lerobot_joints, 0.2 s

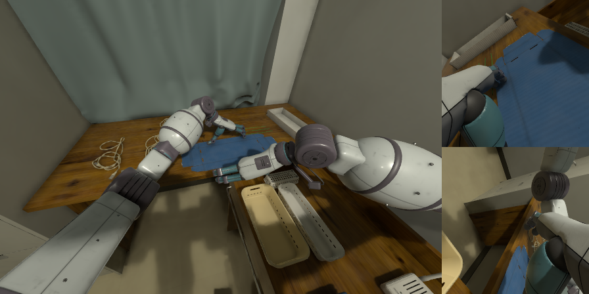R joints 70 67 -45 138 72 -51 -50, 574 -148 196, 64 7 -77, -15 99 -4, 119, tips 22 -45 130, 30 159 130, 6 160 131. L joints 90 2 -43 57 66 -78 -46, 873 -144 97, 0 -1 -100, -15 99 -1, 119, tips 21 45 129, 30 -160 131, 5 -161 130. Torso joints 409. Base. Head -9 40. Camera 228 -12 610, 76 -11 -64, -15 -99 0
{"right_j1.pos": 69.6, "right_j2.pos": 67.0, "right_j3.pos": -44.8, "right_j4.pos": 137.7, "right_j5.pos": 71.7, "right_j6.pos": -50.9, "right_j7.pos": -49.9, "right_grip.pos": 100, "right_thumb_x.pos": 21.8, "right_thumb_y.pos": -44.6, "right_thumb_z.pos": 130.1, "right_index_x.pos": 29.9, "right_index_y.pos": 159.5, "right_index_z.pos": 130.3, "right_middle_x.pos": 5.6, "right_middle_y.pos": 160.0, "right_middle_z.pos": 131.2, "left_j1.pos": 89.6, "left_j2.pos": 2.2, "left_j3.pos": -43.2, "left_j4.pos": 56.9, "left_j5.pos": 65.7, "left_j6.pos": -77.8, "left_j7.pos": -45.9, "left_grip.pos": 100, "left_thumb_x.pos": 21.1, "left_thumb_y.pos": 45.2, "left_thumb_z.pos": 129.4, "left_index_x.pos": 30.0, "left_index_y.pos": -160.0, "left_index_z.pos": 130.7, "left_middle_x.pos": 5.1, "left_middle_y.pos": -161.1, "left_middle_z.pos": 130.5, "t1.pos": 409.2, "forward.pos": 0.0, "left.pos": 0.0, "turn_left.pos": 0.0, "pan.pos": -8.5, "tilt.pos": 40.0}

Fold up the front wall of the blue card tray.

{"right_j1.pos": 67.6, "right_j2.pos": 66.2, "right_j3.pos": -45.9, "right_j4.pos": 136.0, "right_j5.pos": 69.7, "right_j6.pos": -49.1, "right_j7.pos": -51.5, "right_grip.pos": 100, "right_thumb_x.pos": 21.7, "right_thumb_y.pos": -44.7, "right_thumb_z.pos": 130.0, "right_index_x.pos": 29.9, "right_index_y.pos": 159.6, "right_index_z.pos": 131.0, "right_middle_x.pos": 5.6, "right_middle_y.pos": 160.0, "right_middle_z.pos": 131.2, "left_j1.pos": 88.0, "left_j2.pos": 3.3, "left_j3.pos": -43.3, "left_j4.pos": 60.3, "left_j5.pos": 65.4, "left_j6.pos": -78.2, "left_j7.pos": -44.9, "left_grip.pos": 100, "left_thumb_x.pos": 21.8, "left_thumb_y.pos": 44.7, "left_thumb_z.pos": 129.6, "left_index_x.pos": 30.0, "left_index_y.pos": -160.0, "left_index_z.pos": 130.8, "left_middle_x.pos": 5.6, "left_middle_y.pos": -160.5, "left_middle_z.pos": 132.4, "t1.pos": 408.8, "forward.pos": 0.0, "left.pos": 0.0, "turn_left.pos": 0.0, "pan.pos": -8.5, "tilt.pos": 40.0}
